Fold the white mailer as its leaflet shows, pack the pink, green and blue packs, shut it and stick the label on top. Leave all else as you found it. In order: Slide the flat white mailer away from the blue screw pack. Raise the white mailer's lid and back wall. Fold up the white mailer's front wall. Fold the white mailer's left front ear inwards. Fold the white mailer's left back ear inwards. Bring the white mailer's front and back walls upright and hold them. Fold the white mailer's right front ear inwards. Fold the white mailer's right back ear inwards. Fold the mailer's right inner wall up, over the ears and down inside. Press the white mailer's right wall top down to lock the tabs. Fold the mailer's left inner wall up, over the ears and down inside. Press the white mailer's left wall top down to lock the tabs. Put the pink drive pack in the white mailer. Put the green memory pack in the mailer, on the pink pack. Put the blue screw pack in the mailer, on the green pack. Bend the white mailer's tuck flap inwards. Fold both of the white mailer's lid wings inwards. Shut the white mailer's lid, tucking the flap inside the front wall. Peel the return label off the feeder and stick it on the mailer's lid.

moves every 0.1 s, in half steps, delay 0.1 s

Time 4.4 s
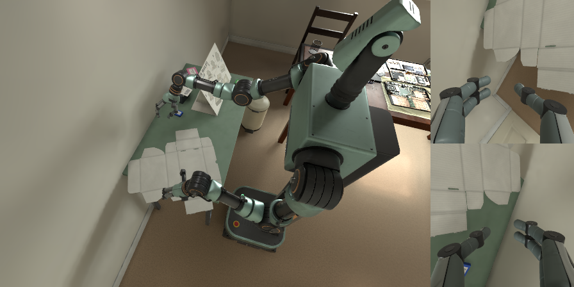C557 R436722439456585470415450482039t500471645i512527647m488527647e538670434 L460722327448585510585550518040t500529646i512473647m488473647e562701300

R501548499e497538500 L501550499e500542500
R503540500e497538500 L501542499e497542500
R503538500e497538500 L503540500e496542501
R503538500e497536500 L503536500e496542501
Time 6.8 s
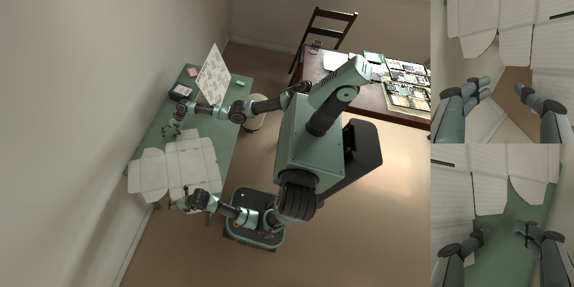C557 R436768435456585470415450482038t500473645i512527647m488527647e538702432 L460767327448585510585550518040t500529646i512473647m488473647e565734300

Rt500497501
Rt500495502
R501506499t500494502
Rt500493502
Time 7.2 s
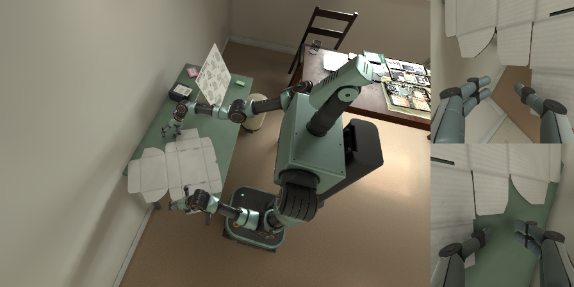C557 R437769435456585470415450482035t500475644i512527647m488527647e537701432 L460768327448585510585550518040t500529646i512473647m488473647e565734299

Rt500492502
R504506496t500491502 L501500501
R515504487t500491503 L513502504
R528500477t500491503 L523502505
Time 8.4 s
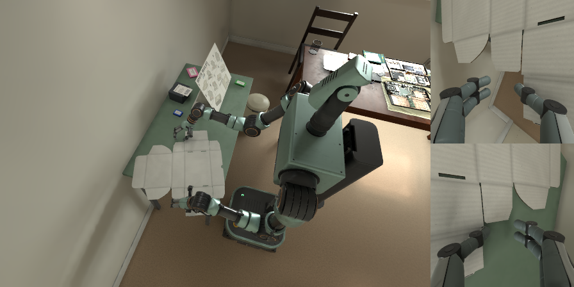C557 R456768433452585477414450495040t500471646i512527647m488527647e559722426 L463768329451585518587550504039t500529646i512473647m488473647e567733297

R564506504499516499500 L497498506501516501500
R562506502499516499500 L500498506501516501500
R562506502500516500500 L500498506500514500500
R564506504501516499500 L500498506500514500500
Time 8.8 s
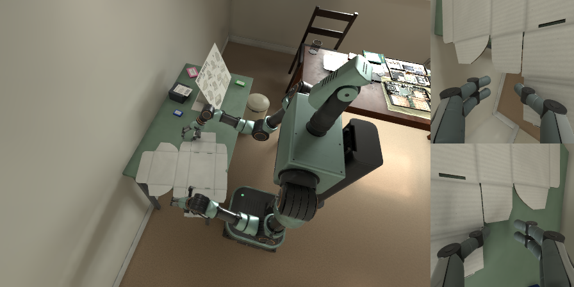C557 R468768434449584482414449506040t500471646i512527647m488527647e572729424 L462768331453585524586550494039t500529646i512473647m488473647e565733294

R562506505500516497500 L500498506500514500500
R564506504499516499500 L500500506500516500500
R562506505500516500500 L497498506500516500500
R562504505501516499500 L497498506500514500500
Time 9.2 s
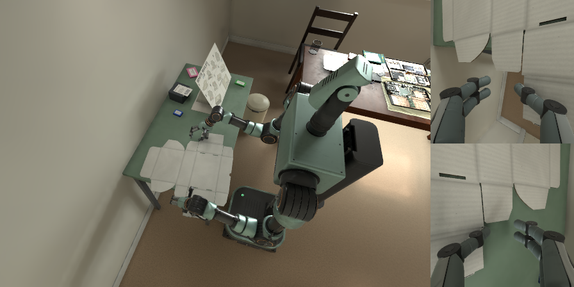C557 R480768435448584488415449516040t500471645i512527647m488527647e585732421 L462768332456585529585550484039t500529646i512473647m488473647e563733292

R552506504500514497500 L500498506500512500500
R540506503499510499500 L501498504500512500500
R524504501
hold
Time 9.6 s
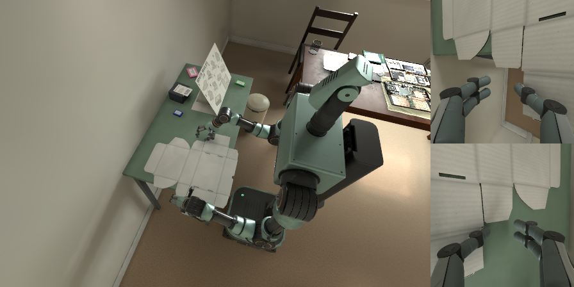C557 R489768436447584493417450523040t500471645i512527647m488527647e595733420 L462768333459585533583550477039t500529646i512473647m488473647e561733290

hold
Rt500493501
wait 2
L503498503
R506504500
hold
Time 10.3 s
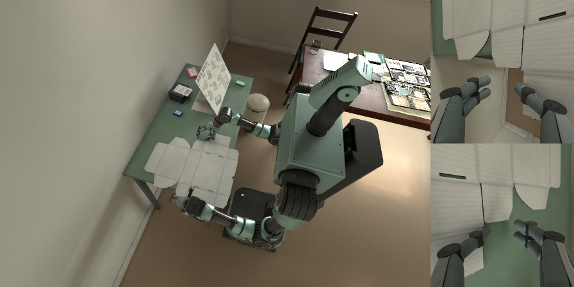C557 R489768436447585493417450523040t500471645i512527647m488527647e596733420 L462768333459585533583550477039t500529646i512473647m488473647e560733290

L503498500
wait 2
R500490503 L496484501
R497474503 L492466503
R494450503t500497501 L493446501
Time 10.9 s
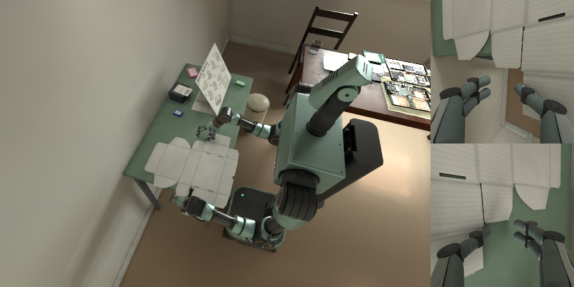C557 R489768436448585493416450523042t500469646i512527647m488527647e596733420 L462767334459585533584550477039t500529646i512473647m488473647e560733290

R499440501t500504500 L497440500
R500456500t500506499 L501460499
L503484500
R501496499
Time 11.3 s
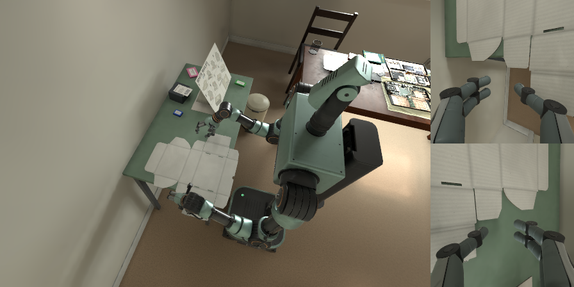C557 R488758436447585493416450523043t500468646i512527647m488527647e592733421 L460757334459585533583550477039t500529646i512473647m488473647e556732290

R503498500
B499500500
B491499500
B476498502
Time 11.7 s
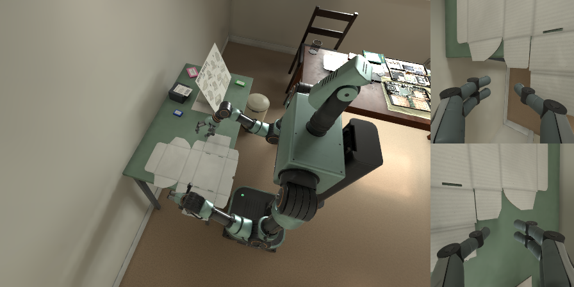C557 R488758436448585493416450523040t500470645i512527647m488527647e592733421 L460757334459585533583550477039t500529646i512473647m488473647e556732290

B460497503
B450497503
B449497503
B456497503
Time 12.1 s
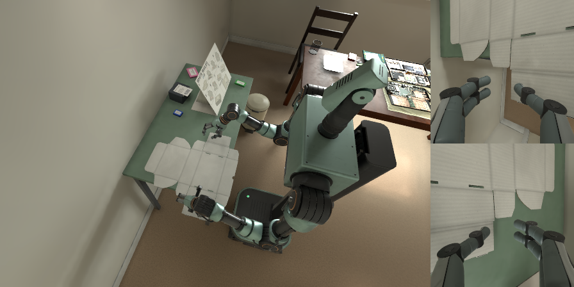C557 R502758433448585492416450523040t500471645i512527647m488527647e607733418 L475757330459585533584550477039t500529646i512473647m488473647e572732286

B470498502
B487499501
hold
hold
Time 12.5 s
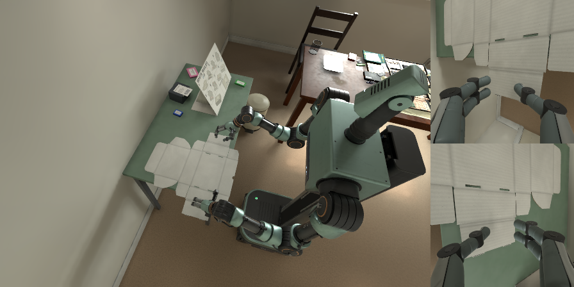C557 R517757429447584492416450522040t500471645i512527647m488527647e620733415 L490756326458584533583550478039t500529646i512473647m488473647e585732283

hold
hold
hold
hold
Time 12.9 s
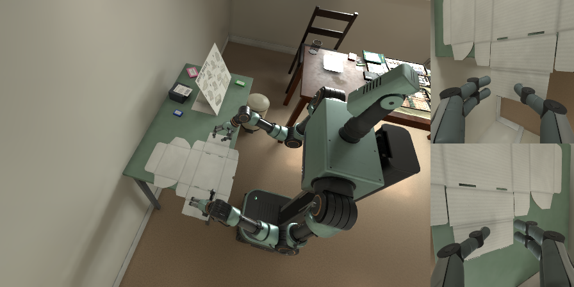C557 R514758429448585492416450522040t500471645i512527647m488527647e619733416 L488757327458585533584550478039t500529646i512473647m488473647e584732284

hold
hold
hold
R517496477494494506500 L486496506514484489500
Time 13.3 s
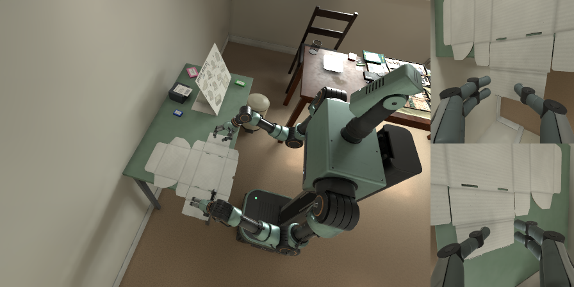C557 R515758429448585492416450522040t500471645i512527647m488527647e619733416 L488757326458585533584550478039t500529646i512473647m488473647e585732284

R532494453487488513500 L470492513530466476500
R543496433482484516500 L462492516535458470500
R546496422479482519500 L461492517535458467500
R550496418478480520500 L458492517537456466500
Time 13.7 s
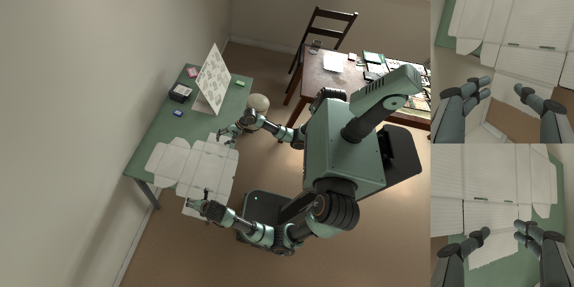C557 R520757421443580482418446520040t500471645i512527647m488527647e628734413 L483756329463584539592539503039t500529646i512473647m488473647e577731283

R550494418478480520500 L458492517537456469500
R550494418478480520500 L459492519537456469500
R549494419478480520500 L462492519537456469500
R550498418478478520500 L461492517537456469500
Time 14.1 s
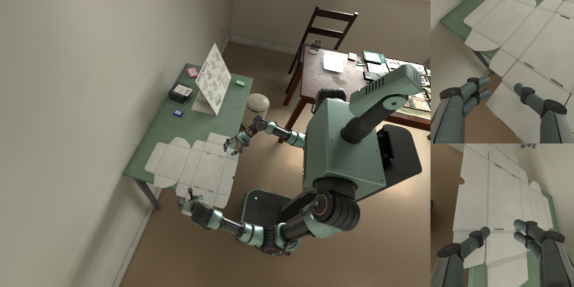C557 R530756402436566461424438518040t500471645i512527647m488527647e644732405 L474755333469581551591510540039t500529646i512473647m488473647e566727283

R547504420478480520500 L461494517537456469500
R539524432482484516500 L461492517537456469500
R526542450487490510500 L462494519535456470500
R515542470493494504500 L462494519535456470500
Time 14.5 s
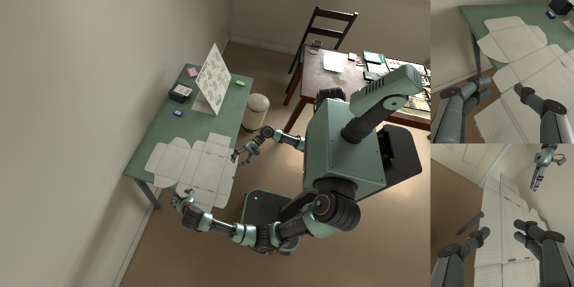C557 R540757385434550444431430518040t500471645i512527647m488527647e654727395 L465753337470572562572475565039t500529646i512473647m488473647e559724284

R507534487 L461494520537456469500
R503518497 L462492519537456469500
L462492519537456469500
R503498500 L462496519535458470500
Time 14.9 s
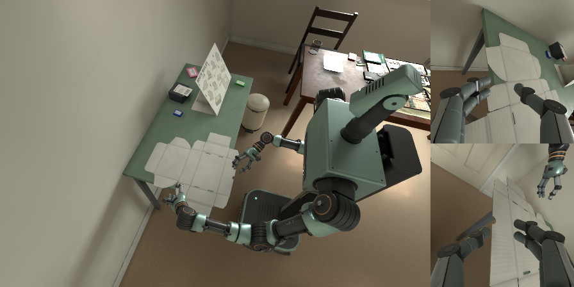C557 R542765381435547440432429519040t500471645i512527647m488527647e655726392 L456752342464562569538442572039t500529646i512473647m488473647e555722286

L456500522535458470500
L449516523532462473500
L444530523525468477500
L455534517515480487500
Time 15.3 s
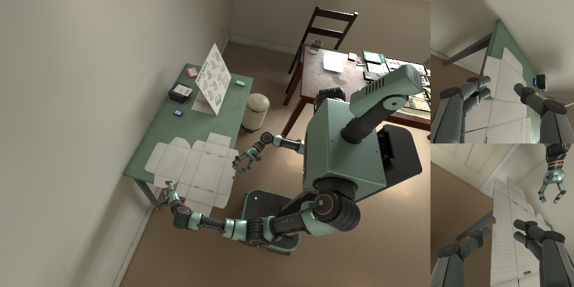C557 R542765381435547440432430519040t500471645i512527647m488527647e655726392 L446753346456553572503420560039t500529646i512473647m488473647e550720291

L470528510
L489516503
hold
hold
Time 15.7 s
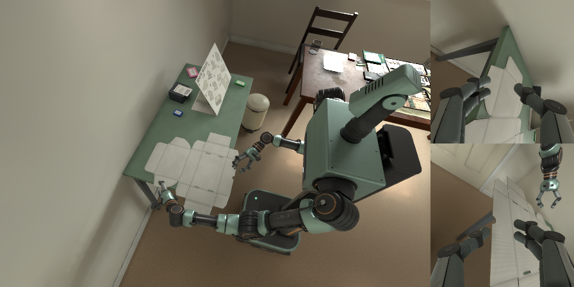C557 R542765381435547440431430519040t500471645i512527647m488527647e655726392 L438760349453551572493416554039t500529646i512473647m488473647e544715295

L503496500
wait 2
R501498501
hold
R501498501
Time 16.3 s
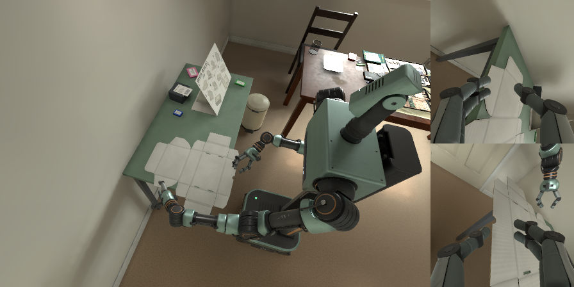C557 R542765381435547440431430519040t500471645i512527647m488527647e655726392 L438759349452551572493417555039t500529646i512473647m488473647e544715295

hold
hold
R499516501 L501500499
R494534503 L500504500
R490540504 L500506500
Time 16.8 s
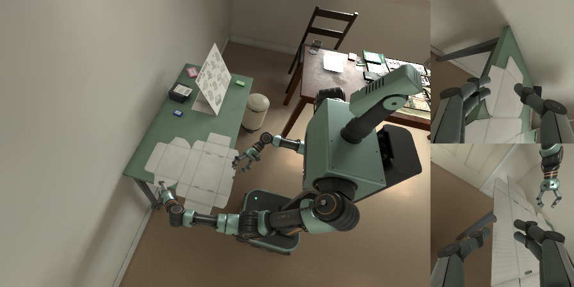C557 R541767381435547440432430519040t500471645i512527647m488527647e655726393 L438760348452551572493417555039t500529646i512473647m488473647e544715295

R486534506 L501504501
R476520507 L501504501
R469508509 L501504501
R469502509 L501506501
